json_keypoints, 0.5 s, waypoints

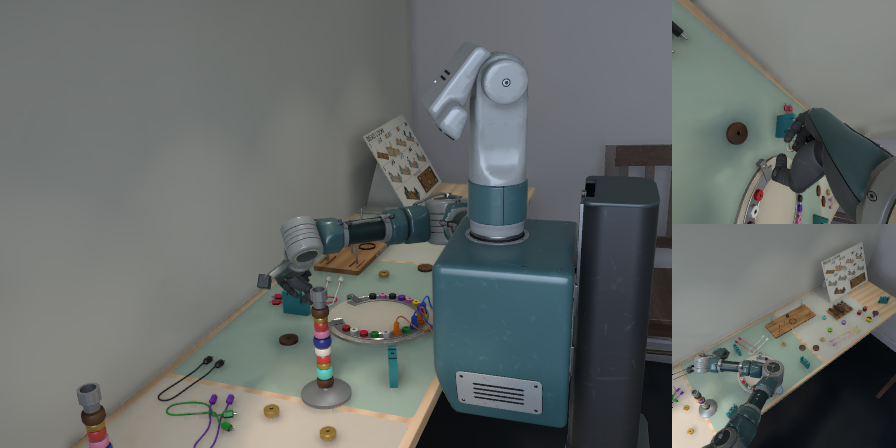R 509 -361 88, -19 -38 -91, 88 -48 1, 10, tips 17 29 107, 17 65 108, 6 44 74, -10 41 65, -21 39 60. Base. Camera -64 842 699, 36 -88 -32, -93 -36 -6
{"arm": {"points": [532.1, -315.6, 196.9, 495.5, -353.6, 88.0, 521.8, -367.9, 88.3], "thumb": [17.4, 29.3, 106.5], "index": [17.5, 64.8, 107.9], "middle": [6.4, 43.7, 74.0], "ring": [-10.0, 40.7, 65.4], "little": [-21.2, 38.9, 59.6]}, "base": [0.0, 0.0, 0.000]}

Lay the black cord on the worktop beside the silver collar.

{"arm": {"points": [627.4, -183.3, 167.1, 608.9, -200.8, 48.9, 638.0, -208.1, 49.2], "thumb": [17.4, 29.5, 106.5], "index": [18.0, 65.0, 107.3], "middle": [6.4, 44.0, 74.3], "ring": [-10.1, 40.6, 64.8], "little": [-21.5, 38.9, 59.7]}, "base": [-0.2, 0.2, 0.000]}
